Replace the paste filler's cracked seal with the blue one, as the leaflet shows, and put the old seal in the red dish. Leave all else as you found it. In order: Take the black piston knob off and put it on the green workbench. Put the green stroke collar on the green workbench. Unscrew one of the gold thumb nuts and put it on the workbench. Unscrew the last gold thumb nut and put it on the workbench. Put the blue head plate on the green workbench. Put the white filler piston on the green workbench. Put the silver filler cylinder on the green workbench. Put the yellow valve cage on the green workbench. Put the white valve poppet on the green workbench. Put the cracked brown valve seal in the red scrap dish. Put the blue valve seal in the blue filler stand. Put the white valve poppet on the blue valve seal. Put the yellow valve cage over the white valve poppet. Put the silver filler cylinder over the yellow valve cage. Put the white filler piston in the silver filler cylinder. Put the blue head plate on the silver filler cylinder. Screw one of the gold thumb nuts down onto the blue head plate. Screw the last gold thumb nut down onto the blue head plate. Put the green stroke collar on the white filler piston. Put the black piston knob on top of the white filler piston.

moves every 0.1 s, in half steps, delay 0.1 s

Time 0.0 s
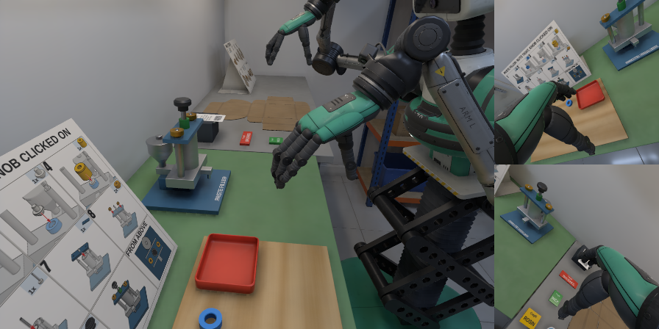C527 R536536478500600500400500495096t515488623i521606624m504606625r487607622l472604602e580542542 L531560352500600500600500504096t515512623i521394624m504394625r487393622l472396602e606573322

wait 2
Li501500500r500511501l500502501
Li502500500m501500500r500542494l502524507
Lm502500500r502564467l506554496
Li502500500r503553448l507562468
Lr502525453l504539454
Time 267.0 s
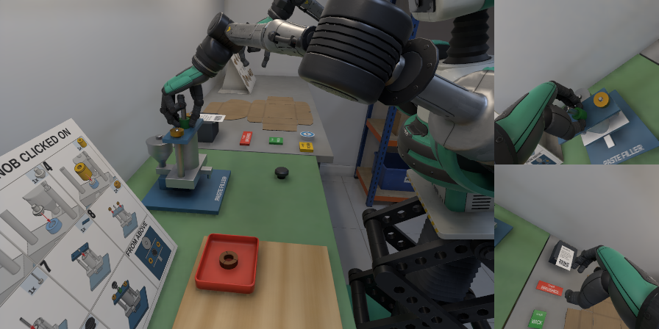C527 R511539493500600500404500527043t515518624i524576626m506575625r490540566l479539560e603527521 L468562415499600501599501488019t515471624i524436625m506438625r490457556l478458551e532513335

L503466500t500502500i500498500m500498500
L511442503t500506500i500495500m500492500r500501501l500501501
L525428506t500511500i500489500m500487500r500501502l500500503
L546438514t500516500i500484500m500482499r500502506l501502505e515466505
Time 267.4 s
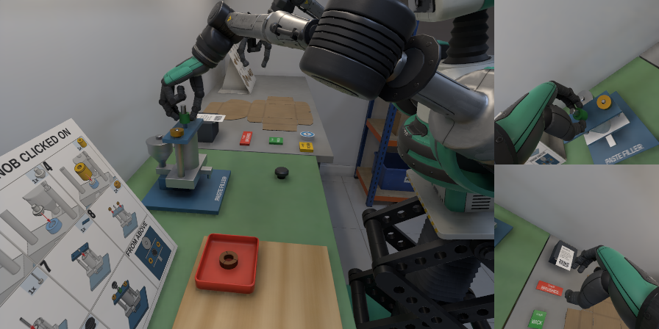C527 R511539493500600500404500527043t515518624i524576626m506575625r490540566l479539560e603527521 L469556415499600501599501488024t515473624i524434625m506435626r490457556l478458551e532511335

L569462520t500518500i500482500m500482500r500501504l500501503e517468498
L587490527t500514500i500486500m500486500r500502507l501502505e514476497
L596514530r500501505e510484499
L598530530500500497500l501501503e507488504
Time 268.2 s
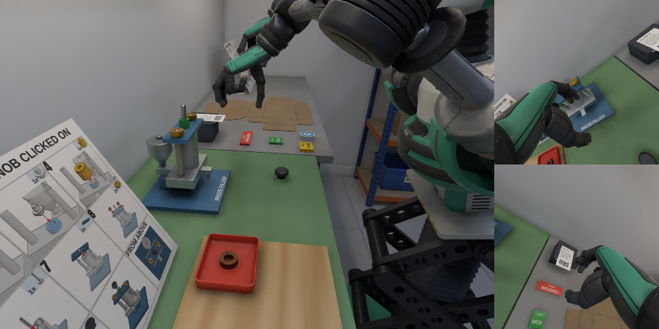C527 R511539493500600500404500527043t515518624i524576626m506575625r490540566l479539560e603527521 L504554425499600501599501489069t515496624i524411625m506411625r490460566l479461559e537502336

L586556529e498498535
L576572524e494508542
L565582521500500497500e492512544
L551592515
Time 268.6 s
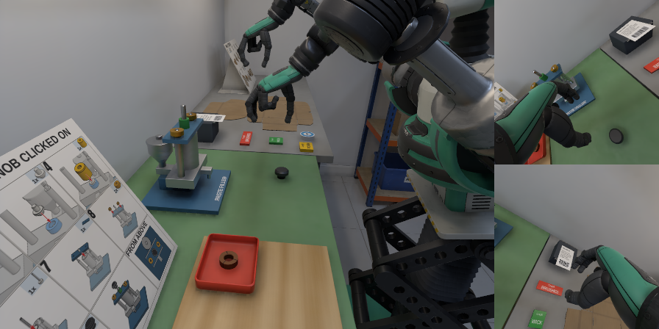C527 R511539493500600500404500527043t515518624i524576626m506575625r490540566l479539560e603527521 L522567431499600500599501489069t515496624i524411625m506411625r490460566l479461559e537502344

L537598512
L523598506
L511590503e488532534
L504568501
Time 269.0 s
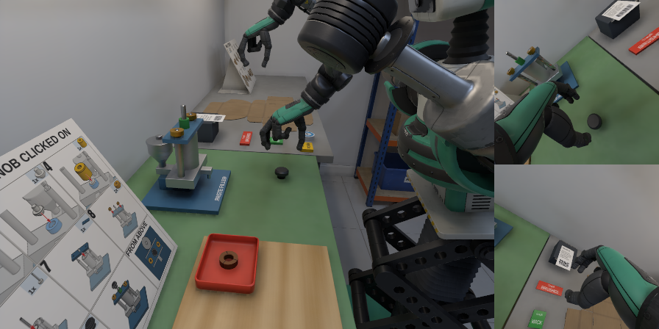C527 R511539493500600500404499527043t515518624i524576626m506575625r490540566l479539560e603527521 L530587434500600500599500489069t515496624i524411625m506411625r490460566l479461559e534509353

L503544500
L501520499
L500506500
hold
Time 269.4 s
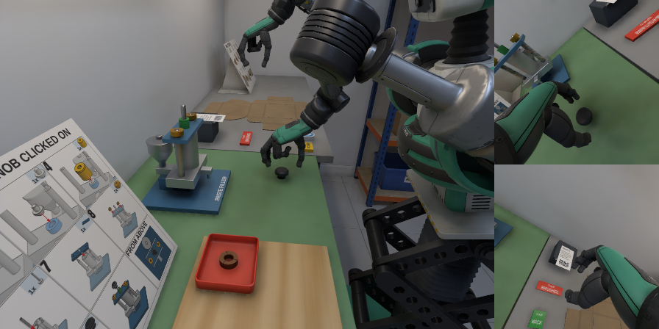C527 R511539493500600500404499527043t515518624i524576626m506575625r490540566l479539560e603527521 L531598434500600500599500489069t515496624i524411625m506411625r490460566l479461559e532513357

hold
L499510496t500496500i500503500m501503500
L497522494t500491500i500509500m501508500
L499528496t500487500i500513500m500512500
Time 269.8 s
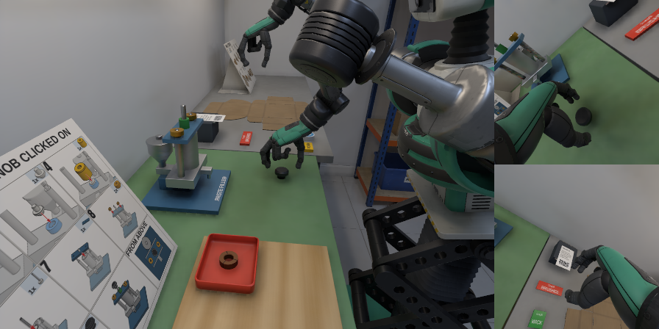C527 R511539493500600500404499527043t515518624i524576626m506575625r490540566l479539560e603527521 L531600433500600500599500489066t515494624i524413625m506412625r490460566l479461559e532513357

L499526499t500488500i500512500m500512500
L500516500t500489500i500512500m500512500
Lt500491500i500505500m500505500
L501500499t500498500i500505500m500505500
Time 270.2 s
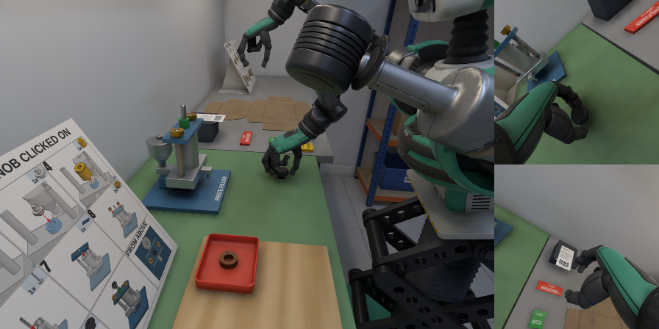C527 R511539493500600500404500527043t515518624i524576626m506575625r490540566l479539560e603527521 L530604433500600501599500489037t515480624i524428625m506427625r490460566l479461559e531516358

Lt501498499m500502499
Lt501488497i499508498m500508497r500500498l500500498
Lt502476494i499512497m499511496r500500497l501500497
Lt502473492i498513496m499512496
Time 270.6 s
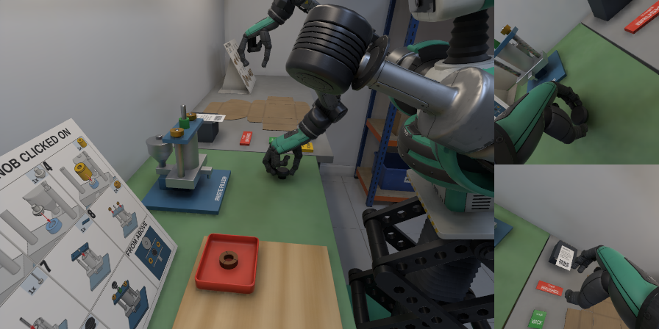C527 R511539493500600500404499527043t515518624i524576626m506575625r490540566l479539560e603527521 L530604433500600501599500489034t515479624i524430625m506429624r490460565l478461559e531516358

Lt503472492i498514497m499513497r500500497l501499497
Lm500513496r500500497
L500498500l500500498
L500490500i499515496r500500497l500500498
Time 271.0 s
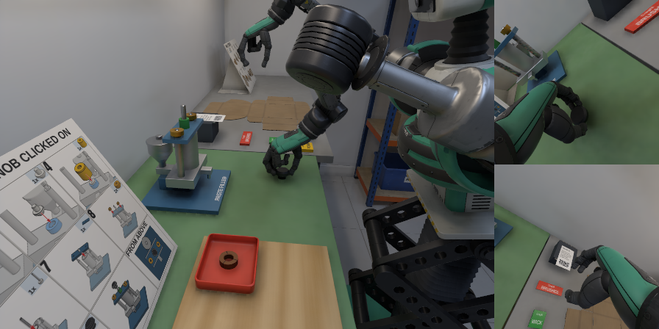C527 R511539493500600500404499527043t515518624i524576626m506575625r490540566l479539560e603527521 L530604433500600501599500489032t515478624i523430625m506430625r491460561l479460555e531516358

L500482500
L500476500t503474492i499514496r500499497l500499498
L500476500t502475493i498513496m500512496l500499498e506484494
L500484500t502476493
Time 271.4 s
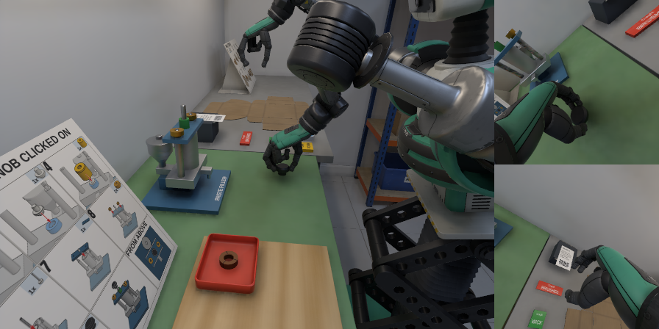C527 R511539493500600500404499527043t515518624i524576626m506575625r490540566l479539560e603527521 L530600433500600501599500489032t515478624i524431625m506430625r491459558l479460552e532514357

Li498512497r499499499l500499499
Lm499511496l500499499
Lt503475493m499512496r499499499
L501496499
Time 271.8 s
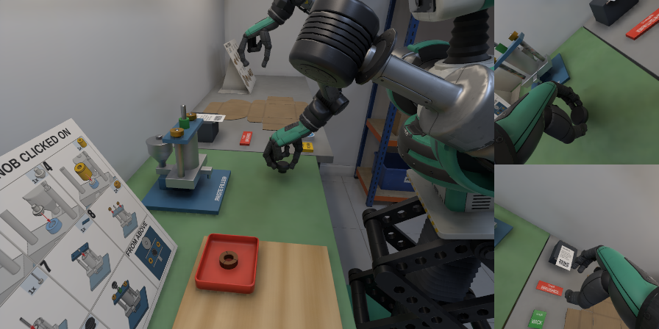C527 R511539493500600500404500527043t515518624i524576626m506575625r490540566l479539560e604527521 L530599433500600500599500489032t514478624i524431625m506430625r490459557l478459551e532513357

L501482499
L499466499t503476493r500498499
L492440497
L485420495e512466466
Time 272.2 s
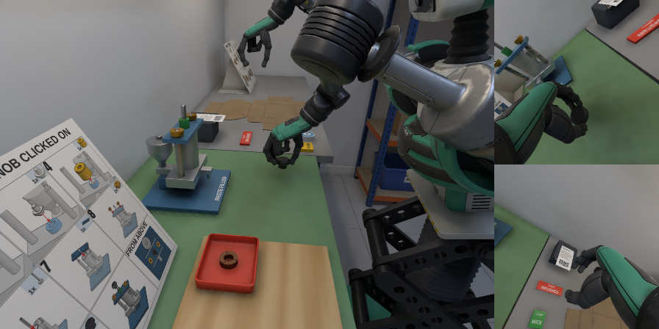C527 R511539493500600500404500527043t515518624i524576626m506575625r490540566l479539560e604527521 L530592433500600501599500489032t515478624i524431625m506430625r490457556l478458551e533510354

L470408492e515464461
L458408488e515468455
L441416482
L430424479
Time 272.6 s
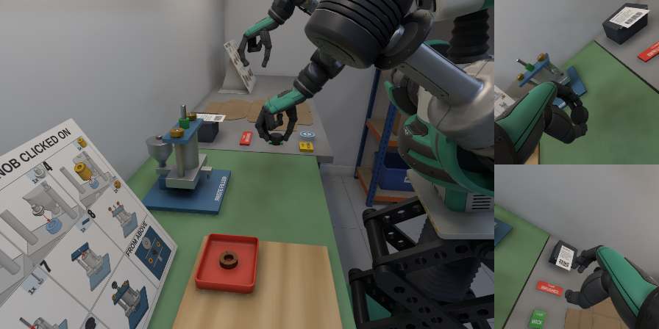C527 R511539493500600500404500527043t515518624i524576626m506575625r490540566l479539560e604527521 L523575431500600501599500489032t515478624i524431625m506430625r490457556l478458551e535505347

L421434476
L416440476
L413444476e505496476
L413446476
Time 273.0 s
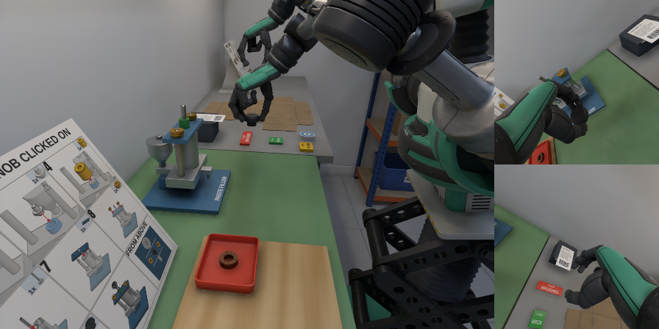C527 R511539493500600500404499527043t515518624i524576626m506575625r490540566l479539560e604527521 L505561426501600501599499489032t515478624i524431625m506430625r490457556l478458551e536504338

L413446473
L413446473
L413446473
L416448476
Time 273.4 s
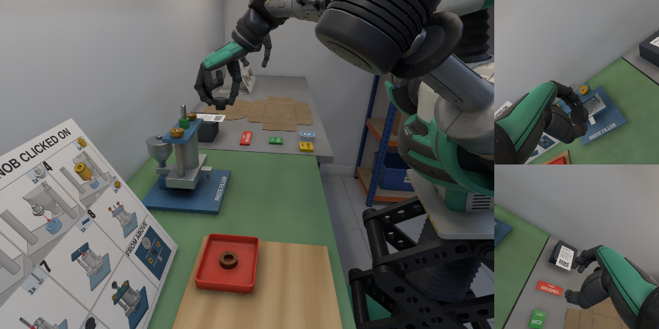C527 R511539493500600500404499527043t515518624i524576626m506575625r490540566l479539560e604527521 L486549421501600501599499488032t515478624i524431625m506430625r490457556l478458551e536504335

L423452477501498501500e498500513
L434460480e500498517
L454478486
L472498491
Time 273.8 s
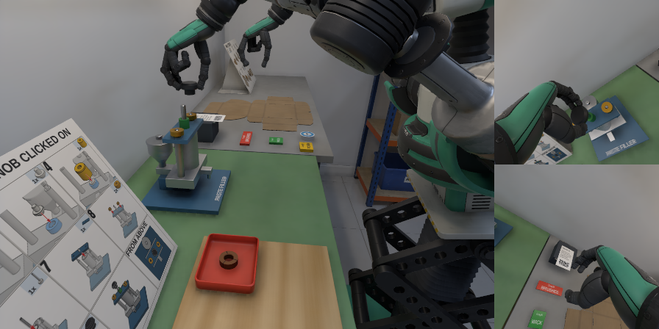C527 R511540493500600500404499527043t515518624i524576626m506575625r490540566l479539560e604527521 L471540417501600501599499489032t515478624i524431625m506430625r490457556l478458551e535505338

L487514498
L497524500
L501518499
hold
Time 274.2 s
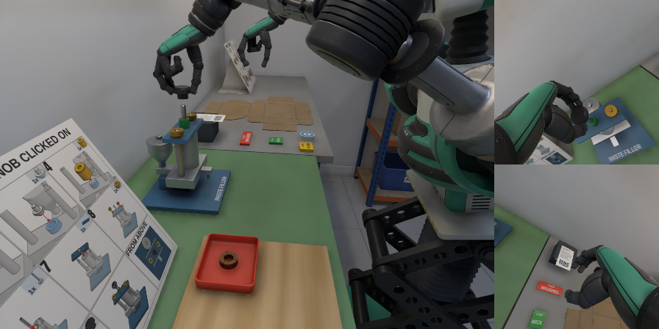C527 R511539493500600500404499527043t515518624i524576626m506575625r490540566l479539560e603527521 L468544416500600501599500489032t515478624i524431625m506430625r490457556l478458551e534507338

hold
hold
L500506500
L500514497501502501500i498513497m500511497
L500520497
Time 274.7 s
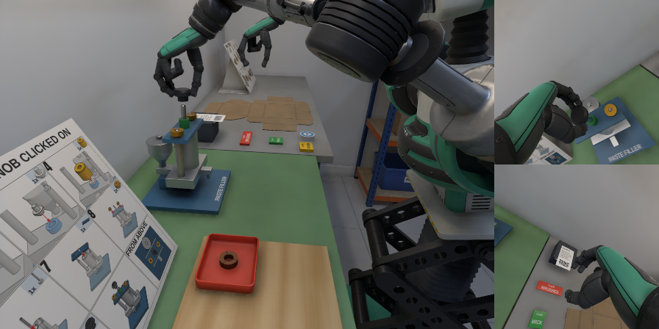C527 R511539493500600500404499527043t515518624i524576626m506575625r490540566l479539560e603527521 L468545416500600502599500489032t515478624i524431625m506430625r490457556l478458551e534508337

L500518497
L500516500t502477494
L500516500t502479495i498512497m500510497
L500518500t502480495
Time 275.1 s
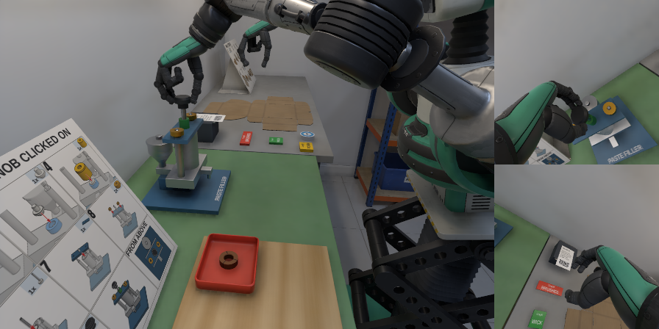C527 R511539493500600500404500527043t515518624i524576626m506575625r490540566l479539560e603527521 L468549416500600502599501488032t515478624i524431626m506430625r490457556l478458551e533509336

L500516500t502481495i498511497m500509497
L500514500i499510497
L500512500t502479495i499512497m500510497
L500506500t503474493i499514496m500512496
L500500500t503473492e503492503
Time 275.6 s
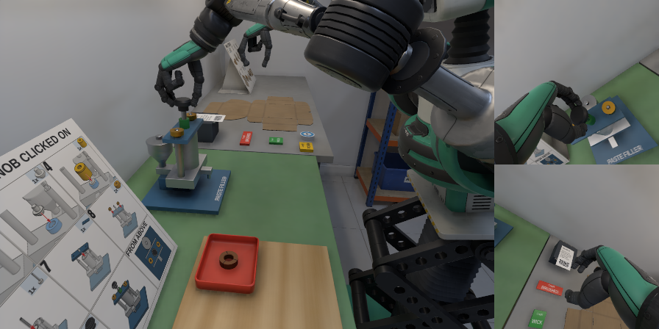C527 R511539492499600500404499527043t515518624i524576626m506575625r490540566l479539560e603527521 L468550416499600502599501488033t515478624i524431625m507430625r490457556l478458551e533510336

L500498500t503472492
Li498514496
hold
hold
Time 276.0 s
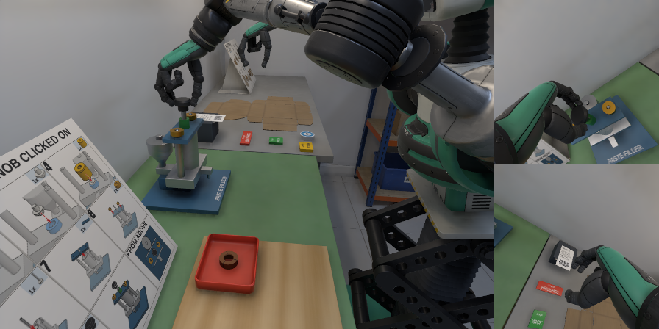C527 R511539493500600500404500527043t515518624i524576626m506575625r490540566l479539560e604527521 L468550415500600502599501488032t515478624i524431625m507430625r490457556l478458551e534509336

L500490500t503474492
L500480500t503475493i498513496m499511496
L501474501
L501476501t503476494
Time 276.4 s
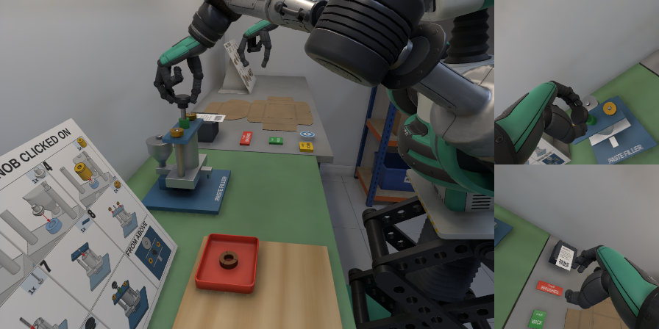C527 R511539493500600500404500527043t515518624i524576626m506575625r490540566l479539560e604527521 L468547416500600502599500488032t515478624i524431625m507430625r490457556l478458551e534508337

L500484500t503475493
L500492500t503474493
hold
hold
L501506499
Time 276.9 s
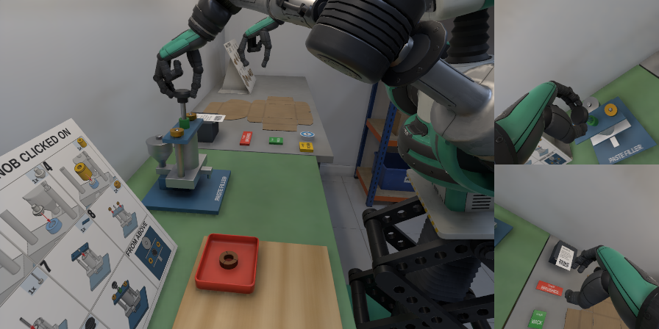C527 R511539493500600500404500527043t515518624i524576626m506575625r490540566l479539560e604527521 L468545416500600502599500488032t515478624i524431625m507430625r490457556l478458551e534507337

L501514499
L500518500
L500518500
L500516500
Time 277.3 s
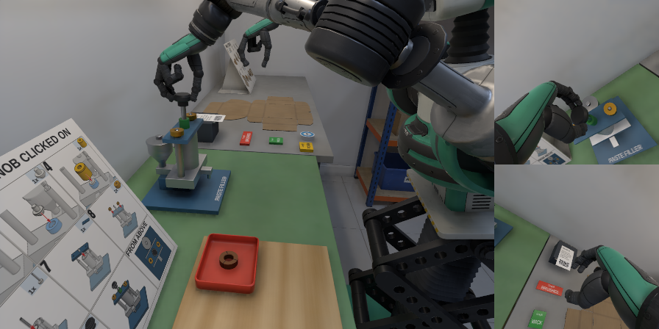C527 R511539493500600500404499527043t515518624i524576626m506575625r490540566l479539560e604527521 L468547416500600502599501488032t515478624i524431625m507430625r490457556l478458551e534508336

L500512500
hold
hold
Lt502487497i499507498m500506498
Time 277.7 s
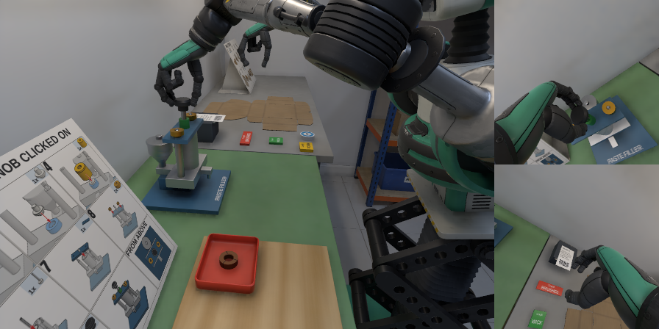C527 R511539492499600500404499527043t515518624i524576626m506575625r490540566l479539560e604527521 L468550416500600502599501488032t515478624i524431625m507430625r490457556l478458551e533509336

Lt499500500i500501500m500501500
L500500500t500501500i500499500m500499500
L500498500t500501500i500498500m500498500
L500486500t500501500i500498500m500498500
L501470499t500502500i500497500m500497500
L504452496t501508500i500492500m500492500r500502504l500501503e510480504
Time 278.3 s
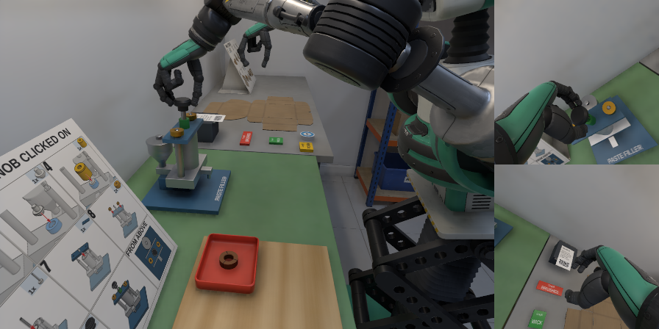C527 R511539493500600500404500527043t515518624i524576626m506575625r490540566l479539560e604527521 L468549416500600502599500488037t514481624i524429625m507428625r490457556l478458551e533509336

L510442490t501507500i500492500r500501503e514474500
L523450472t501504500r500502507l501502506
L539466454t500501500r500500504
L552482436499500499500r500500504l500500503
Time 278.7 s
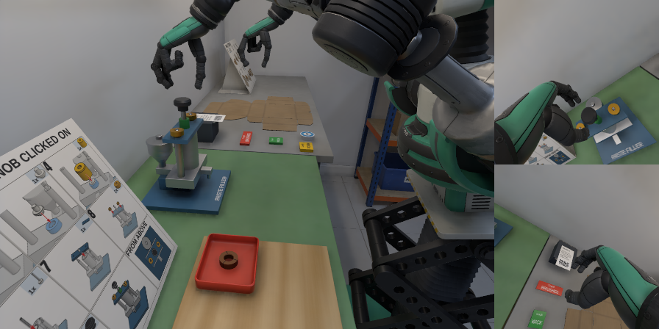C527 R511539493500600500404500527043t515518624i524576626m506575625r490540566l479539560e603527521 L471538412499600502599501488052t515487624i524420625m507420625r490459561l478460555e537504331

L558488425r500500502l500500502
L558492428497500500500r500500502l500500502
L552492436l501501502e532500433
L539494451r500501501
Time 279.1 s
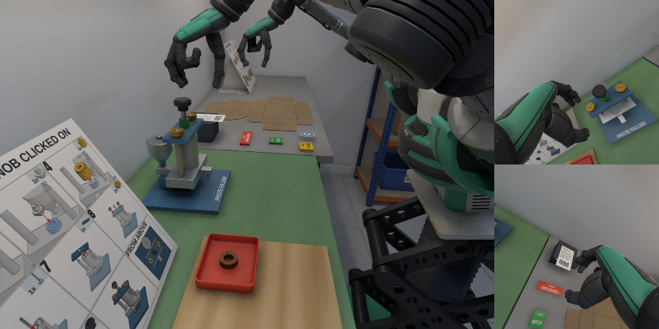C527 R511539492500600500404500527043t515518624i524576626m506575625r490540566l479539560e603527521 L482535398499600501599501488052t515487624i524420625m507420625r490459564l478460558e541505318

L528498468r500501501
L513500485
Lr500501501
L500498500499498499500
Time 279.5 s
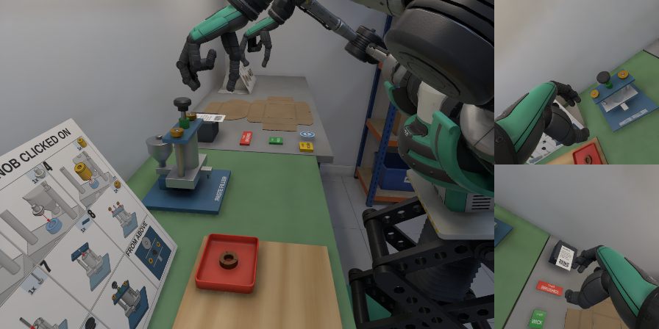C527 R511539492500600500404500527043t515518624i524576626m506575625r490540566l479539560e603527521 L488535391499600501599501488052t515487624i524420625m507420625r490459565l479461559e545505310

hold
L500500500
hold
hold
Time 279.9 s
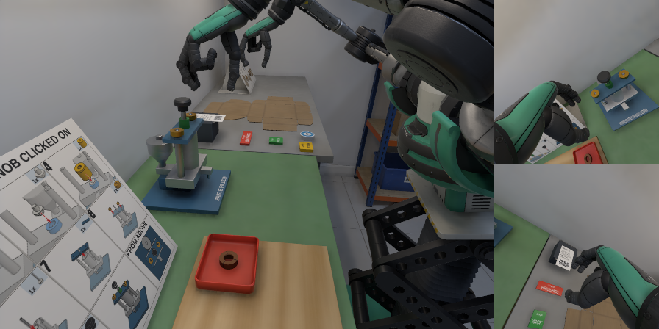C527 R511539493500600500404499527043t515518624i524576626m506575625r490540566l479539560e603527521 L488535391500600500599500489052t515487624i524420625m507420625r490460566l479461559e545505310

hold
L500500500
hold
hold
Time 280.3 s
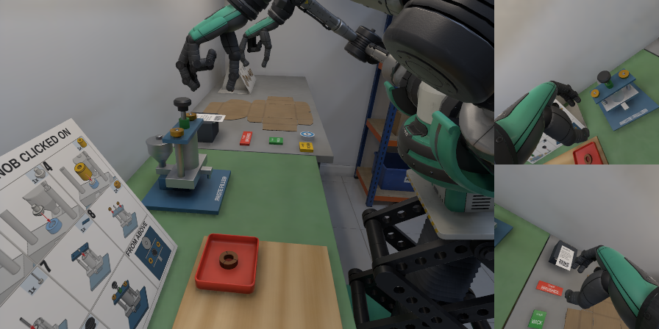C527 R511539493500600500404499527043t515518624i524576626m506575625r490540566l479539560e603527521 L488535391500600500599500489052t515487624i524420625m507420625r490460566l479461559e545505310

hold
hold
hold
hold
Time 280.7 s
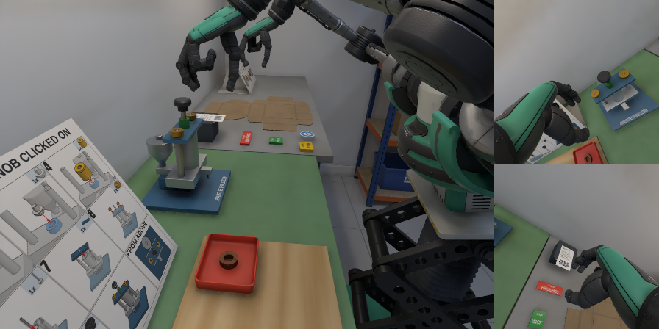C527 R511539493500600500404499527043t515518624i524576626m506575625r490540566l479539560e603527521 L488535391500600500599500489052t515487624i524420625m507420625r490460566l479461559e545505310

done
